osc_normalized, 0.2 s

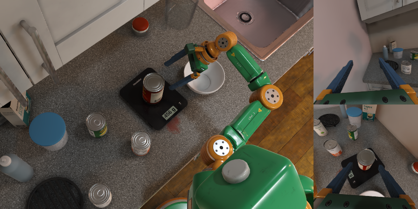R 185 -477 167, 63 13 -76, 21 -98 1, 80. L 318 266 297, 89 -46 -7, -46 -87 -15, 80. Camera 270 44 1102, -4 -40 -92, -100 -5 7

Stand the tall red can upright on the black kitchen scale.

[-0.038, -0.009, 0.078, 0.000, 0.000, 0.000, -1.00, 0.000, 0.000, 0.000, 0.000, 0.000, 0.000, -1.00]
